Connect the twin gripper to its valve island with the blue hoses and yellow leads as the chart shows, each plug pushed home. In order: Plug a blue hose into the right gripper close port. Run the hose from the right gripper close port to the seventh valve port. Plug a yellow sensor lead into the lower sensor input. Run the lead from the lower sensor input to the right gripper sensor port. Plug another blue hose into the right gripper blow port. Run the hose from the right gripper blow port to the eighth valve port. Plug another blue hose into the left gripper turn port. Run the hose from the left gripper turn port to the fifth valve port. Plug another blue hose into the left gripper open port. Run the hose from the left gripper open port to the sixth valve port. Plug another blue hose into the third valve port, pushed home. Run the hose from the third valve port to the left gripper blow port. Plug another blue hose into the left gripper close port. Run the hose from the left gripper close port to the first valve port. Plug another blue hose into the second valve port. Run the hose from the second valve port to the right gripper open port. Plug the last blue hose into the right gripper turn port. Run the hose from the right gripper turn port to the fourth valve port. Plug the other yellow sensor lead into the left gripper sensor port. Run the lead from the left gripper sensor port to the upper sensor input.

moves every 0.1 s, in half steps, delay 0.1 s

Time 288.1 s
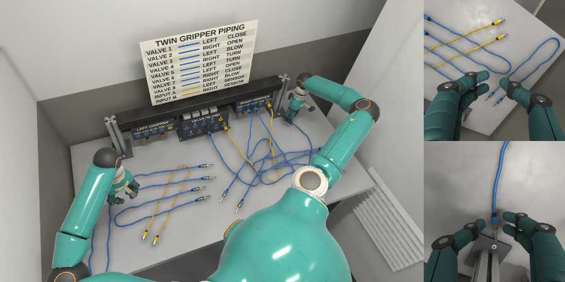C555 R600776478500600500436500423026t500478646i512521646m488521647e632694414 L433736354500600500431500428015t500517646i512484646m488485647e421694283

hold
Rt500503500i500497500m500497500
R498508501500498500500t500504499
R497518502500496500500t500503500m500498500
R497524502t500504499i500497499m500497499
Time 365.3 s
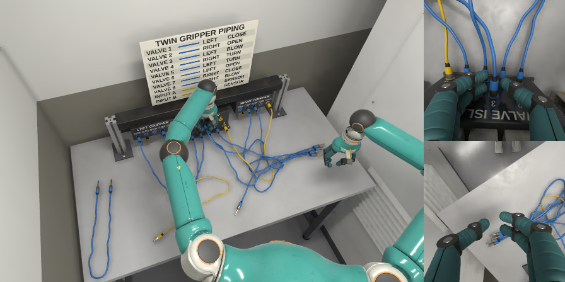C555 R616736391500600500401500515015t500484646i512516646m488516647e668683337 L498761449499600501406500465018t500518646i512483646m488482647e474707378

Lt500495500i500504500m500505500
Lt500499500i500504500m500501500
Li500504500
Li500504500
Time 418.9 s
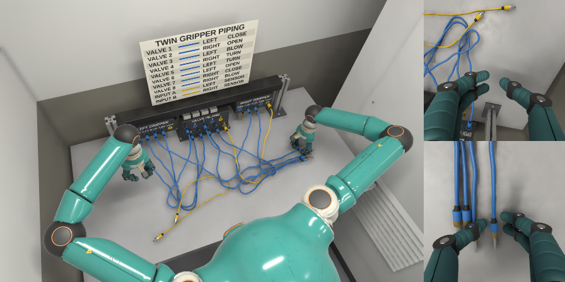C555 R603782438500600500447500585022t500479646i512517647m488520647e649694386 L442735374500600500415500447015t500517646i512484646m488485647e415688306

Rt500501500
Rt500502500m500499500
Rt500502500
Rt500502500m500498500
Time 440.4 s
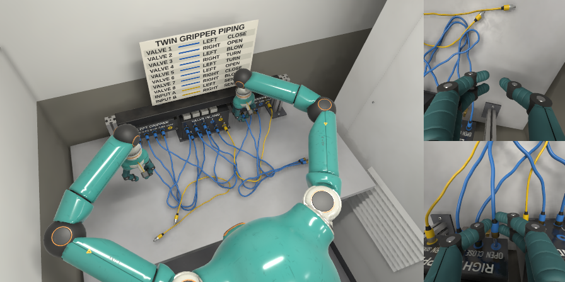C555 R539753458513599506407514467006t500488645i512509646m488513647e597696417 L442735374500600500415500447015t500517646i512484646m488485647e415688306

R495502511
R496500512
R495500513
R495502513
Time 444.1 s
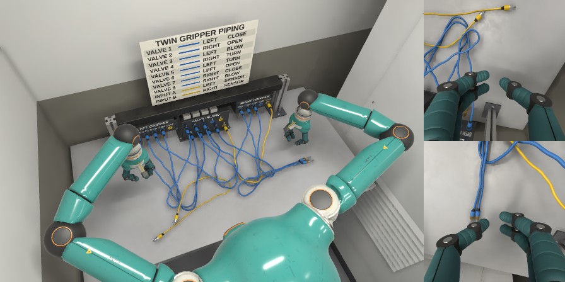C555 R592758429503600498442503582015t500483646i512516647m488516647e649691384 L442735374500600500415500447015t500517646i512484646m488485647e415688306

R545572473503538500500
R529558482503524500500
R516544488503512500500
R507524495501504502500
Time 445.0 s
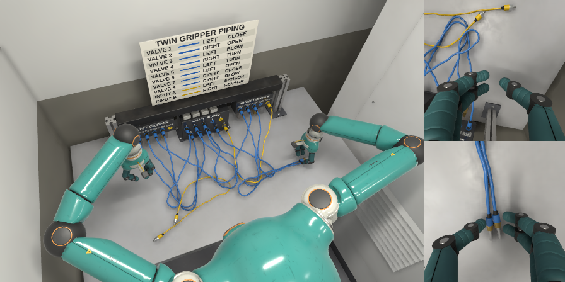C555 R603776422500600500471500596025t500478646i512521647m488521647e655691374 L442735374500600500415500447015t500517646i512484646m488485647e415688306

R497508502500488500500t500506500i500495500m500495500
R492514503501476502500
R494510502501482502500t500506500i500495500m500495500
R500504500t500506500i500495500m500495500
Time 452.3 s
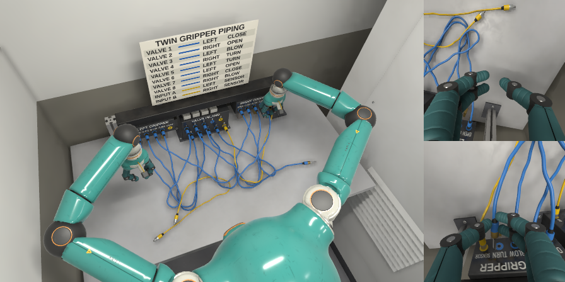C555 R565751461498600509404501471006t500488645i512510647m488512646e626693406 L442735374500600500415500447015t500517646i512484646m488485647e415688306

R497506500
hold
R502500499
hold
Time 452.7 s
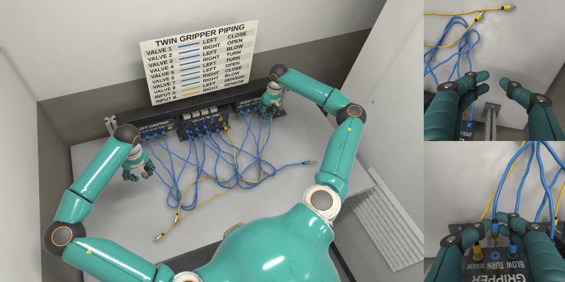C555 R565752461500600500406500467006t500488645i512510647m488512646e620695410 L442735374500600500415500447015t500517646i512484646m488485647e415688306

hold
hold
R501500502
hold
hold
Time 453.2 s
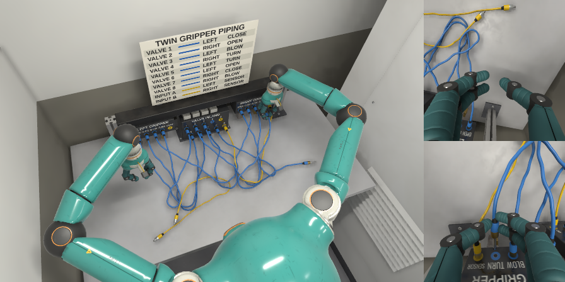C555 R565753461500600500406500467006t500488645i512510647m488512646e620695410 L442735374500600500415500447015t500517646i512484646m488485647e415688306

hold
R498498511499494498500
R497496520499490498500
R494500519
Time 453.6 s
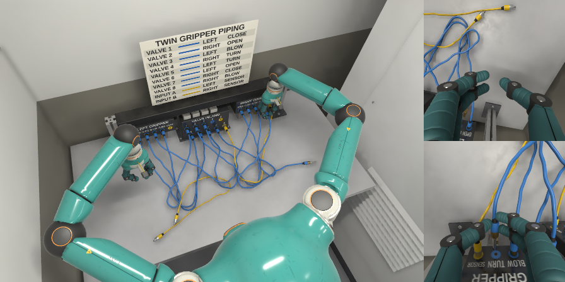C555 R565752463500600500407500464006t500488645i512510647m488512646e619695410 L442735374500600500415500447015t500517646i512484646m488485647e415688306

R495504513
R497506510
R497504510
R499502508
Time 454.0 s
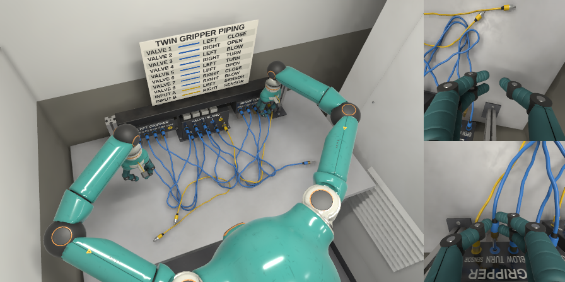C555 R564753466501600499407500463006t500488645i512510647m488512646e616696412 L442735374500600500415500447015t500517646i512484646m488485647e415688306

R497502507
hold
R500500503
hold
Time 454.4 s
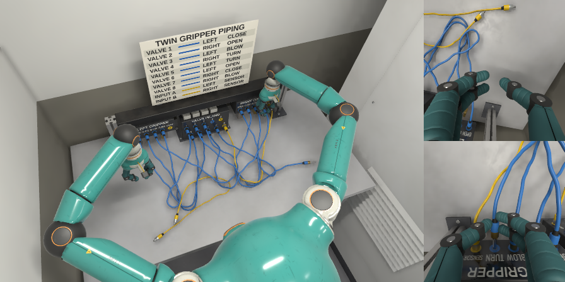C555 R563753467501600500407500463006t500488645i512510647m488512646e615696412 L442735374500600500415500447015t500517646i512484646m488485647e415688306

R500500500500498500500
hold
hold
R499500506
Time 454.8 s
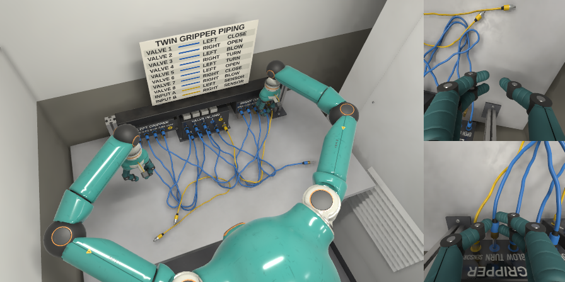C555 R563753467500600500407500462006t500488645i512510647m488512646e615696412 L442735374500600500415500447015t500517646i512484646m488485647e415688306

R497500510
R495500511
R496500512
R496500515
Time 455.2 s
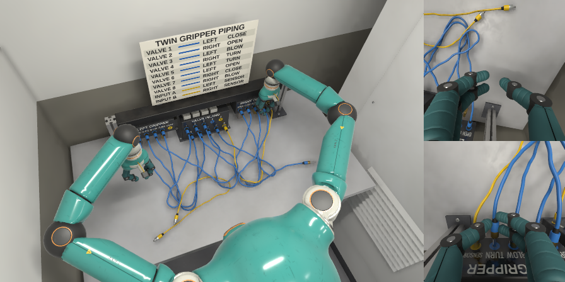C555 R563753468501600499407500462006t500488645i512510647m488512646e614697413 L442735374500600500415500447015t500517646i512484646m488485647e415688306

R494500516
hold
hold
hold
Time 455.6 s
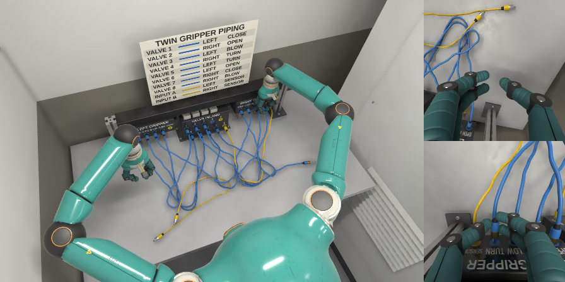C555 R563753469501600499408500462006t500488645i512510647m488512646e612697414 L442735374500600500415500447015t500517646i512484646m488485647e415688306

R495502511t500522488i500483491m500482492
R494502516t500526485i500479489m500478490
R492502520t500527484i500478489
R490502524
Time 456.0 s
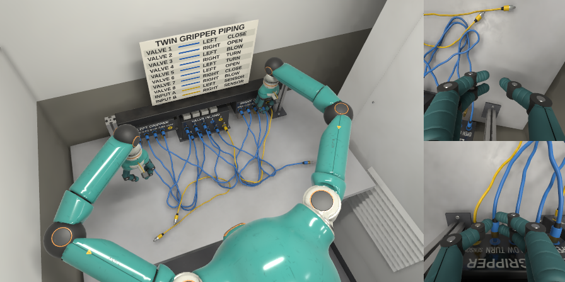C555 R562753470501600499407500462005t500489645i512510646m488512646e611697414 L442735374500600500415500447015t500517646i512484646m488485647e415688306

R491502526
R490502524
hold
R493504515
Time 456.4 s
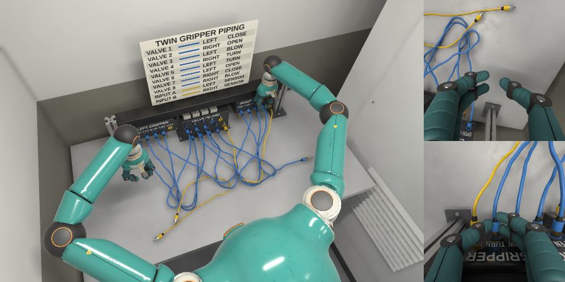C555 R562753473501600498407501462004t500490644i512510647m488512647e608698415 L442735374500600500415500447015t500517646i512484646m488485647e415688306

R493504515
hold
Rt500525485i500479489
R497502507t500519490i500485492m500483492e506492498
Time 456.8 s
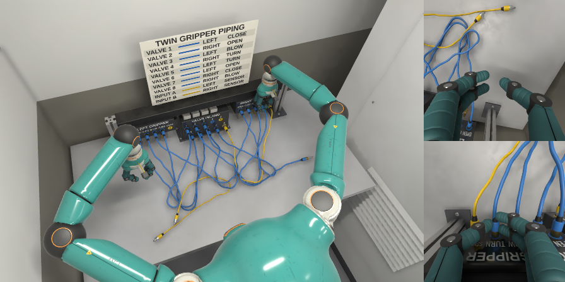C555 R562753473501600498407501462004t500490644i512510647m488512647e607698415 L442735374500600500415500447015t500517646i512484646m488485647e415688306

R500502500t500505497i500496497m500494497e511492495
R502502499t500495501i500505500m500502500e511494495
Rt500494501i500506500m500503500
R500500500t500494501
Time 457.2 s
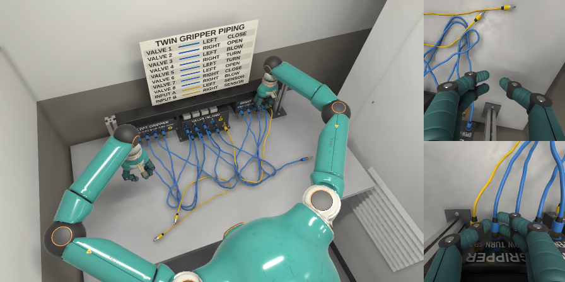C555 R562753472501600500408501462009t500487645i512512646m488514647e609697415 L442736374500600500415500447015t500517646i512484646m488485647e415688306

R501496494m500502500
R508482480t500499500i500501500
R516470464500504500500m500501500
R533462457500524500500t500501500
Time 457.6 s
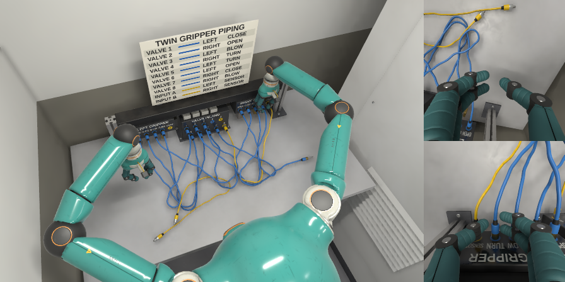C555 R563750470501600500407501462017t500482645i512516646m488516647e611696414 L442735374500600500415500447015t500517646i512484646m488485647e415688306

R551464454500546500500m500499500
R566484441500564500500
R574508425500574500500
R577524418497578500500
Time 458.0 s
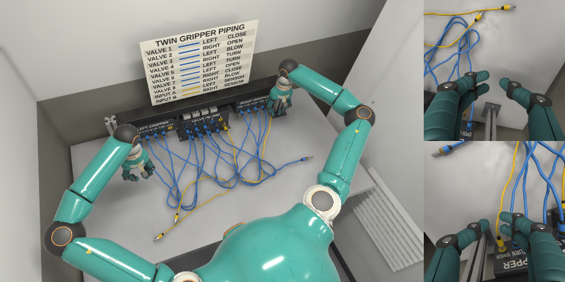C555 R577746455500600501400500506015t500483645i512516646m488516647e631692403 L442735374500600500415500447015t500517646i512484646m488485647e415688306

R573530419497580500500
R569532421499580498500
R569536421499580498500
R566552426500580500500
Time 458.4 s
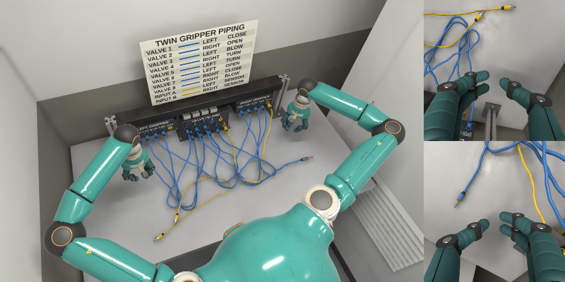C555 R590752440501600500417500555015t500483645i512516646m488515647e643692391 L442735374500600500415500447015t500517646i512484646m488485647e415688306

R559570434500578500500t500496500i500504500m500505500e547502432
R549578445498566501500t500495500i500505500
R538578456498552501500m500505500
R527566469499534498500
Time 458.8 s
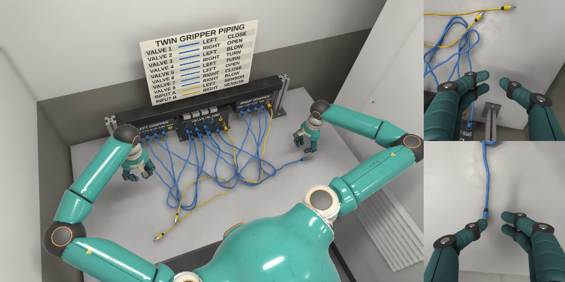C555 R602767427500600500456500590023t500480645i512519646m488519647e654692376 L442735374500600500415500447015t500517646i512484646m488485647e415688306

R516548481500518500500t500499500
R507526493
hold
hold
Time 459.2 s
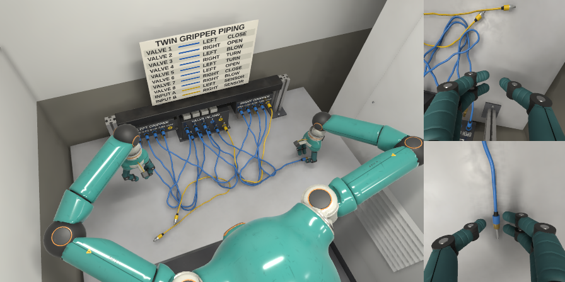C555 R606776423500600499467501595026t500478645i512521646m488521647e655691373 L442735374500600500415500447015t500517646i512484646m488485647e415688306

R500500500
R500502500t500503500i500497500m500497500
R500512503t500504499i500498499m500497499
R499520506502498499500t500502500i500498500m500497500
R500524503t500504499i500497499m500497499
R500524500t500500501i500499500m500499500
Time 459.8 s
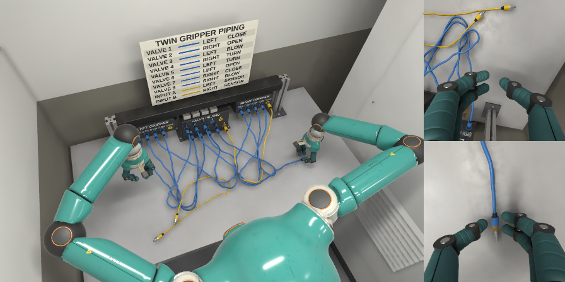C555 R605778424500600500467500594021t500481645i512519646m488519646e654691375 L442735374500600500415500447015t500517646i512484646m488485647e415688306

R500520500t500504499i500498500m500497499
R500518500t500498501i500500501m500501501
R500512500
Rt500503501i500498501m500498501
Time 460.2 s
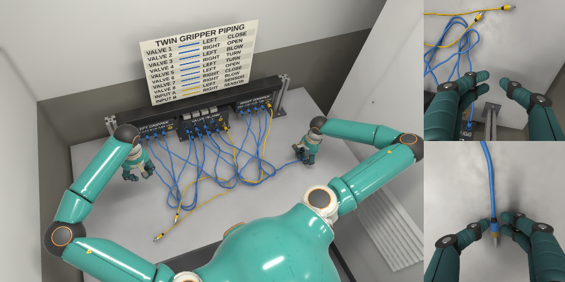C555 R605782424500600500467500594016t500483645i512517646m488516646e654691376 L442735374500600500415500447015t500517646i512484646m488485647e415688306

Ri500497501m500496501
Rt500504500i500496500
Rt500506500i500495500m500495500
Ri500495500m500497500
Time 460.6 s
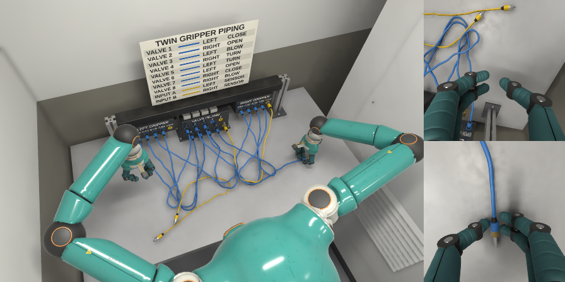C555 R605782424500600500467500594013t500485646i512515647m488514647e654691376 L442735374500600500415500447015t500517646i512484646m488485647e415688306

Rt500500499i500495500m500499500
Ri500498500
Rt500507497i500496498m500495498
Rt500513496i500494497m500492497
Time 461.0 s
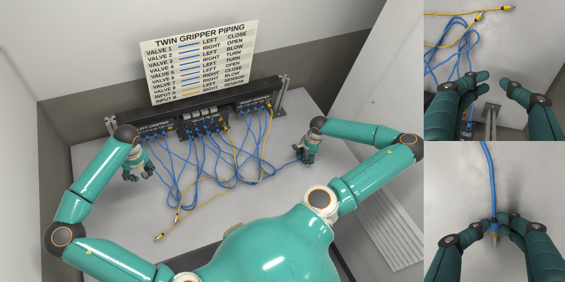C555 R605782424500600501467500594010t500485645i512511647m488513647e654691376 L442736374500600500415500447015t500517646i512484646m488485647e415688306

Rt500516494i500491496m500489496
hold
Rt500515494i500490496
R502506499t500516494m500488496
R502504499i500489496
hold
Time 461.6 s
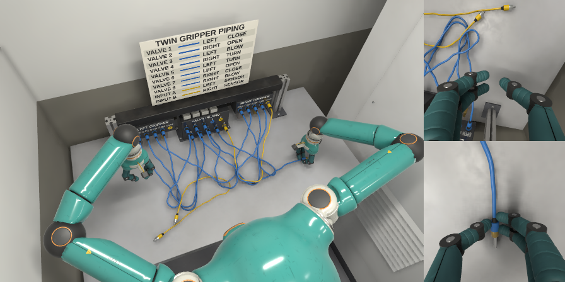C555 R605782424500600500467500594007t500488645i512511646m488513646e654691376 L442735374500600500415500447015t500517646i512484646m488485647e415688306

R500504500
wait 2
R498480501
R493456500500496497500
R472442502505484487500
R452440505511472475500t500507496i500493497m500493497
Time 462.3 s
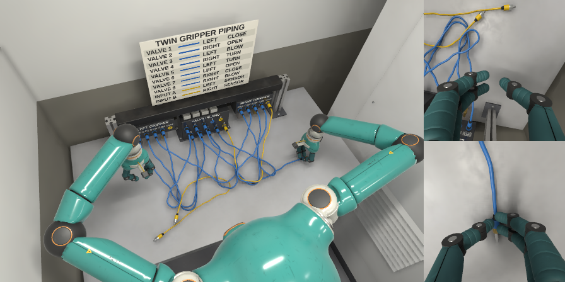C555 R604776424502600501464500593000t500497642i512505644m488505644e654691376 L442735374500600500415500447015t500517646i512484646m488485647e415688306

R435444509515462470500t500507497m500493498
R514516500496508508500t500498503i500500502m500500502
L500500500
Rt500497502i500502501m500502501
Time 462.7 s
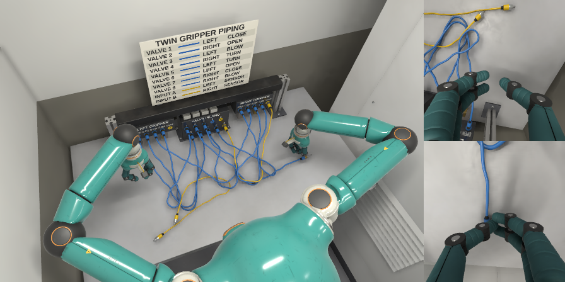C555 R598771425510599505454500589000t500497643i512505645m488505645e651691380 L441736374500600500415500447015t500517646i512484646m488485647e415688306

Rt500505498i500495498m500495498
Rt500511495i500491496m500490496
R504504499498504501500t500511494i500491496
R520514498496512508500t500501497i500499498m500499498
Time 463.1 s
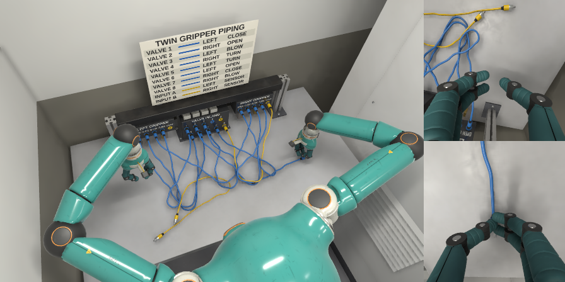C555 R601773425506600503459500591000t500497644i512504646m488504646e653691377 L442735374500600500415500447015t500517646i512484646m488485647e415688306

R527522496496516512500t500488501i500511501m500511501
R516514498t500481502i500517501m500517501
R504504499500502503500
hold
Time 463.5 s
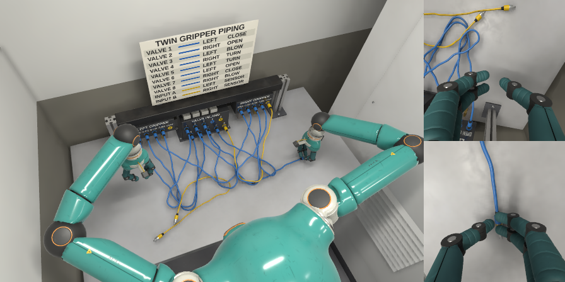C555 R605776424501600501467500594007t500488644i512512646m488512646e654690374 L442735374500600500415500447015t500517646i512484646m488485647e415688306

hold
hold
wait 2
R499500498
hold
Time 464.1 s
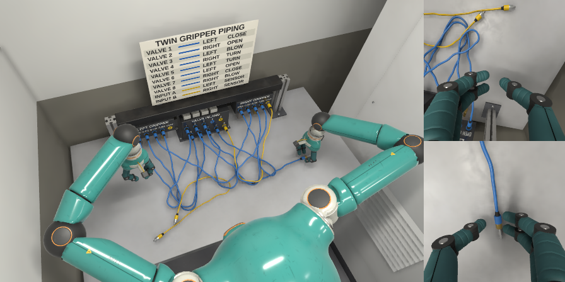C555 R605776424500600500467500594025t500478645i512521646m488521646e654690374 L442735374500600500415500447015t500517646i512484646m488485647e415688306

hold
R497506507498490501500t500502500i500499500m500499500
R496512512498482501500
R497522510500486500500t500506498i500496499m500496499
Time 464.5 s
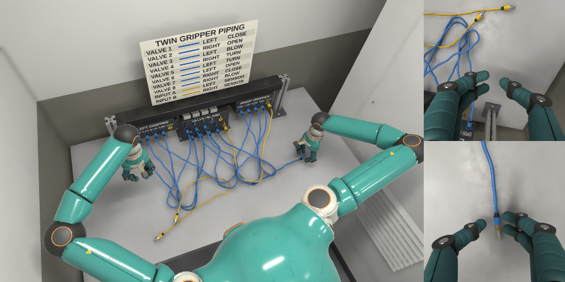C555 R605777425500600500460500592024t500480645i512520646m488520646e654690376 L442735374500600500415500447015t500517646i512484646m488485647e415688306

R500528503500494500500t500502500i500499500m500499500
R502526499t500506498i500496499m500496499
R500520500t500500501i500499500m500499500
Rt500505499i500496499m500496499
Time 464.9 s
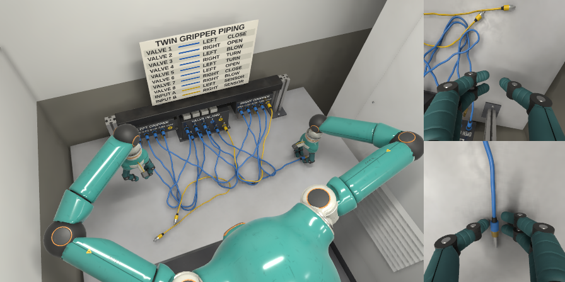C555 R605782425500600499458500591016t500484644i512518646m488518646e653691378 L442735374500600500415500447015t500517646i512484646m488485647e415688306

Rt500497501i500501501m500501501
Rt500502501i500498501m500498501
Rt500502501i500498501
R502506499i500497501m500497501
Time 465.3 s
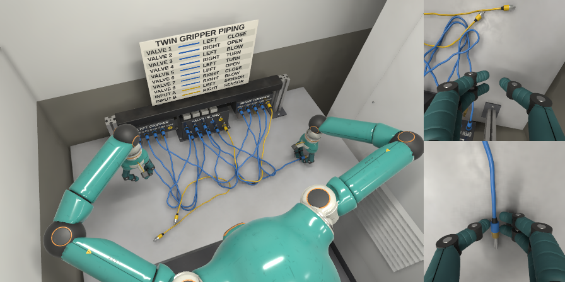C555 R604783425500600500458500591013t500485645i512515646m488516646e653691378 L442735374500600500415500447015t500517646i512484646m488485647e415688306

Rt500504501i500496501m500496501
Rt500504500i500496500
Rt500499500i500495500m500501500
Ri500494500
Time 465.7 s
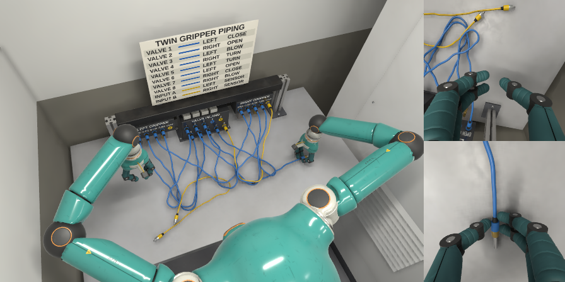C555 R604782425500600500458500591009t500486646i512512647m488514647e653691378 L442735374500600500415500447015t500517646i512484646m488485647e415688306

Rt500504499i500498499m500497499
Rt500509497i500496498m500493498
Rt500514495i500492497m500490497
Rt500515494i500491496m500489496
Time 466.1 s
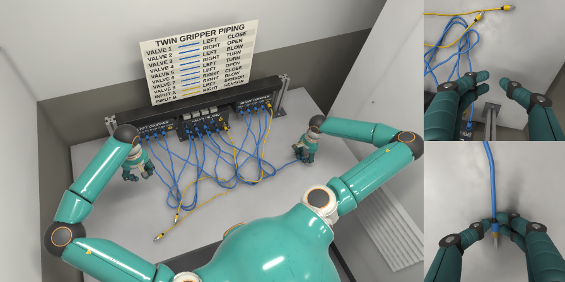C555 R605782425500600500458500591008t500487645i512511646m488514646e653691378 L442735374500600500415500447015t500517646i512484646m488485647e415688306

R500506500t500515494i500490496m500488496
R500504500t500515493
hold
R500502500
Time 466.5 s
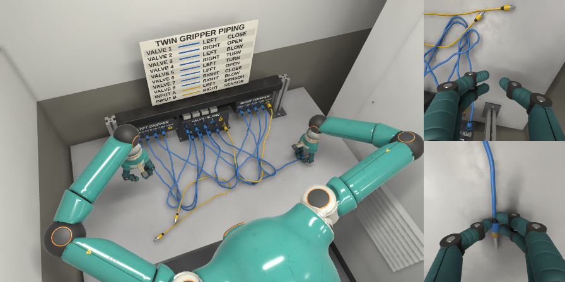C555 R604782425500600500458500591006t500488645i512510646m488513646e653691378 L442735374500600500415500447015t500517646i512484646m488485647e415688306

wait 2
R502500499
R502496499
R500490500
R498482501
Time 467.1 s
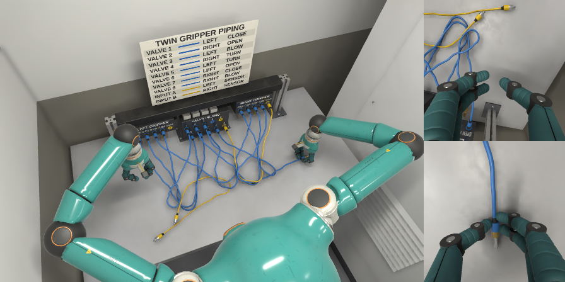C555 R605782425500600500458500591006t500488645i512510646m488513647e653691378 L442735374500600500415500447015t500517646i512484646m488485647e415688306

R496468501500498497500
R487454502503494493500
R465448503510484483500
R445446505515472472500
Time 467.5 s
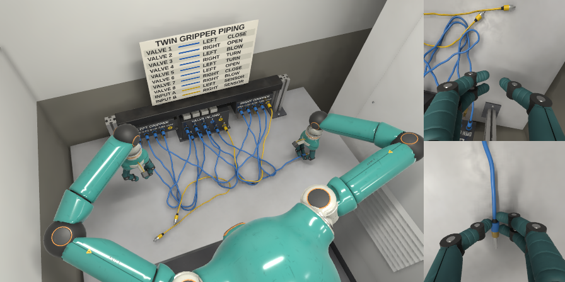C555 R603774426504600502455500589006t500488645i512510646m488513647e652690378 L442735374500600500415500447015t500517646i512484646m488485647e415688306

R433450509518464470500
R428454509519458474500
R429456507521454478500
R429456507522452479500
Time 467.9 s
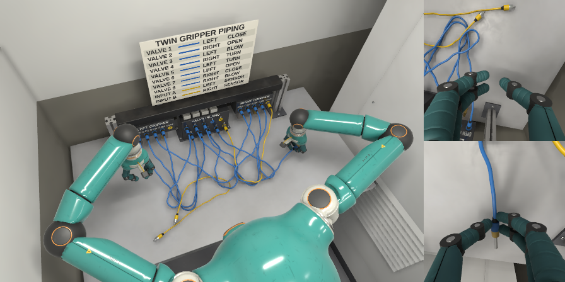C555 R588763428521596519432500573006t500488645i512510646m488513647e644692391 L442735374500600500415500447015t500517646i512484646m488485647e415688306

R429456507523450481500
R429460507523446484500e455494540
R429466507520444491500e464492528
R425474509514442495500
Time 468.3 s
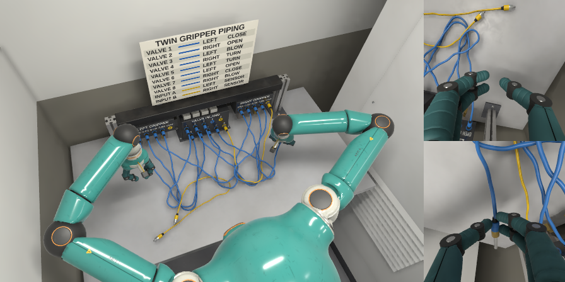C555 R575755429522589541411500546006t500488645i512510646m488513647e636693398 L442735374500600500415500447015t500517646i512484646m488485647e415688306

R424486510506442498500
R420492512503442500500
R419494511500442503500
R419496511498442501500
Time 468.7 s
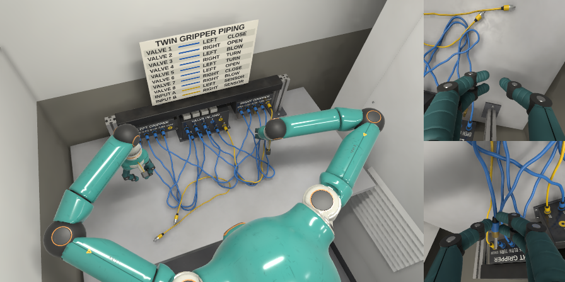C555 R557750432503585553400500505006t500489645i512510646m488513647e631692403 L442735374500600500415500447015t500517646i512484646m488485647e415688306

R419496511498444501500
R420496512501446502500
R419496513501450502500e473498517
R419498513500452503500
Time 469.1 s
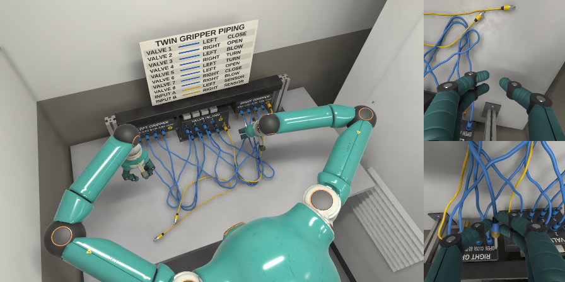C555 R539749434481585549407500463006t500489645i512510646m488513647e626694406 L442735374500600500415500447015t500517646i512484646m488485647e415688306

R419502513498456501500
R419510513500460500500
R419512513500464500500
R424512510498470501500
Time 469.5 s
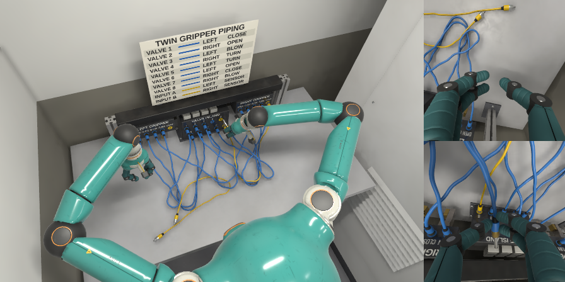C555 R521750437466585540424500435006t500489645i512510646m488513647e616695411 L442735374500600500415500447015t500517646i512484646m488485647e415688306

R435510509498484501500
R451508508496496498500
R476510507489510491500
R497514507481522487500
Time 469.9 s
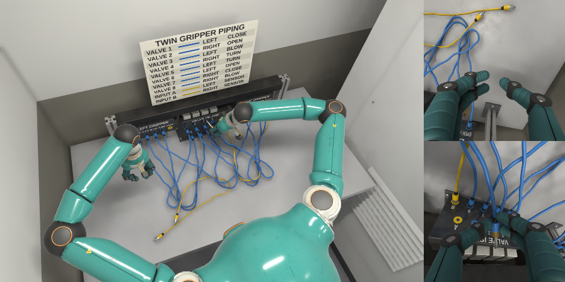C555 R506752439463587532433499426006t500489645i512510646m488513647e602698417 L442735374500600500415500447015t500517646i512484646m488485647e415688306

R507518507476530483500
R511520509472534481500e457496506
R511522509471536479500
R510522510469536478500
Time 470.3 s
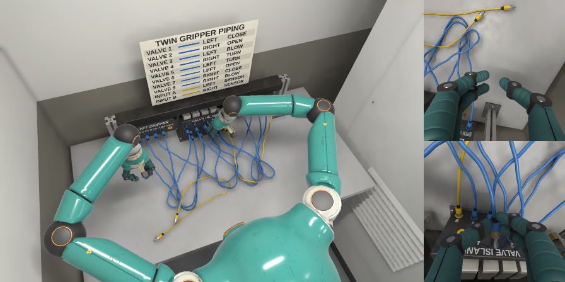C555 R508756440478595523420496441006t500489645i512510646m488513647e595698418 L442735374500600500415500447015t500517646i512484646m488485647e415688306

R510520510467536477500
R507516510469536480500
R503510505481522487500
hold
